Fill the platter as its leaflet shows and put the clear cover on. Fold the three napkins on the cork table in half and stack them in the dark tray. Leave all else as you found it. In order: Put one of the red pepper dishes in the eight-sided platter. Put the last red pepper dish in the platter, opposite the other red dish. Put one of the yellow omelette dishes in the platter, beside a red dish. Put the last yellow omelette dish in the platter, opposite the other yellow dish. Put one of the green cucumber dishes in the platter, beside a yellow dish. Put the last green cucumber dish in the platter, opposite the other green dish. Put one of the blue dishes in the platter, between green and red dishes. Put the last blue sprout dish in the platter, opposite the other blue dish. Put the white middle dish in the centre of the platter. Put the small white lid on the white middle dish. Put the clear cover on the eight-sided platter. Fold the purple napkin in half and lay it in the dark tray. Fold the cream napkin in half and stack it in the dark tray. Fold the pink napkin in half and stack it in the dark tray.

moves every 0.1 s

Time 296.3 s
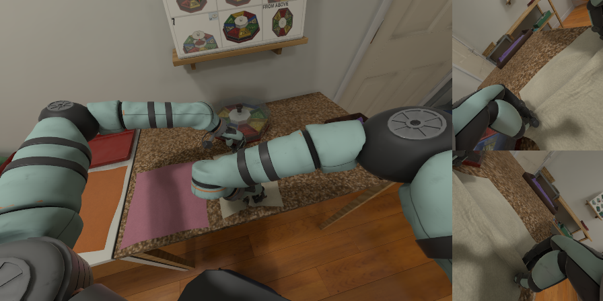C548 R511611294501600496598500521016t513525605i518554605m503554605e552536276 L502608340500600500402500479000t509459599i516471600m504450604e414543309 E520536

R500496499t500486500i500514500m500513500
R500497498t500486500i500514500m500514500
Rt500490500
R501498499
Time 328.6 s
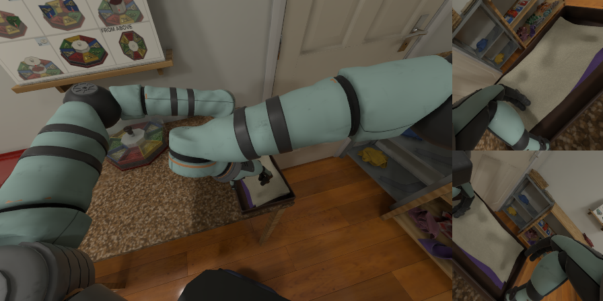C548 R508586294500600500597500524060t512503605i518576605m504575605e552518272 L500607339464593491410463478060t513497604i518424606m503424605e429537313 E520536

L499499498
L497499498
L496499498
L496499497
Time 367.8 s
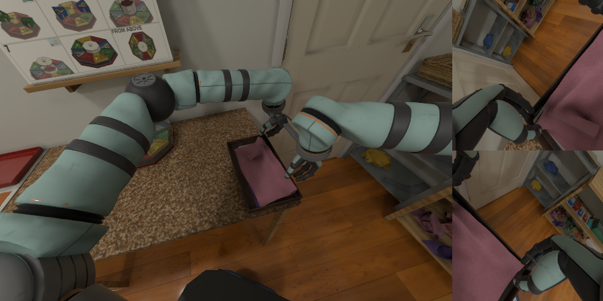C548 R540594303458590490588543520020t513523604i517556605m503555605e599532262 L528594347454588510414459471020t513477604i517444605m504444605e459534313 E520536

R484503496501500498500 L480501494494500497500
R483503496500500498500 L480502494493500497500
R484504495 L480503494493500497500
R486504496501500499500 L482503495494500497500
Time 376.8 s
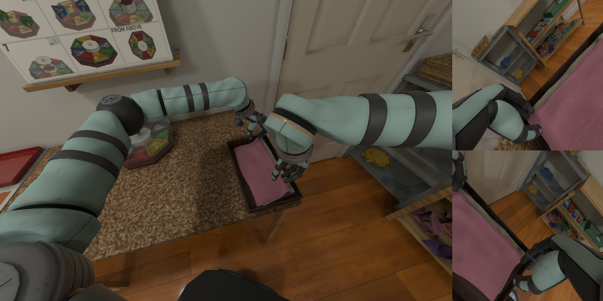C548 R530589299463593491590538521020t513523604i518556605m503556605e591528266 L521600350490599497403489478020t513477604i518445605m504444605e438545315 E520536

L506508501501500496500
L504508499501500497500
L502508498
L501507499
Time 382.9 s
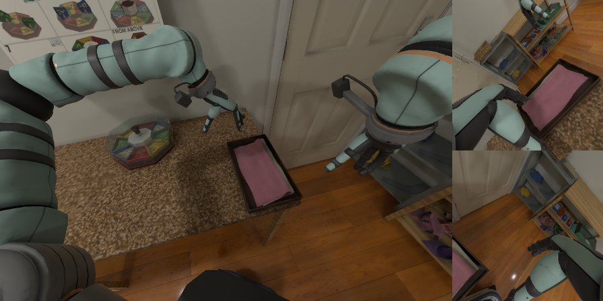C548 R558569291463593491590538521081t513489603i518589604m503590606e611515243 L493567327484599496404483478081t512510603i518413605m504410605e408525303 E520536

hold
hold
L500499498
hold
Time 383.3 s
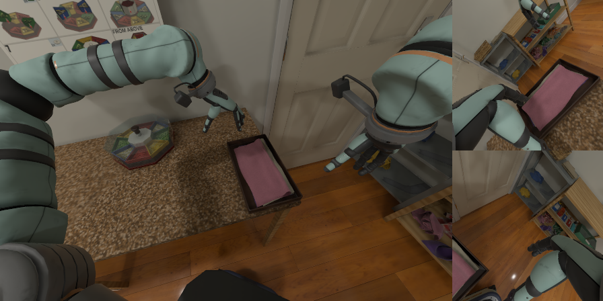C548 R558569291463593491590538521081t513489603i518589604m503590606e611515243 L493567327483599496404483478081t512510603i518413605m504410605e408524302 E520536

hold
hold
hold
hold
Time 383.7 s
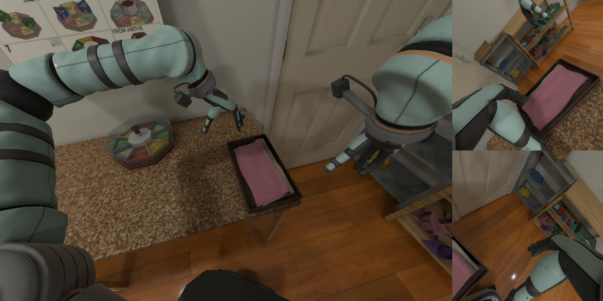C548 R558569291463593491590538521081t513489603i518589604m503590606e611515243 L493567327483599496404483478081t512510603i518413605m504410605e408524302 E520536

done
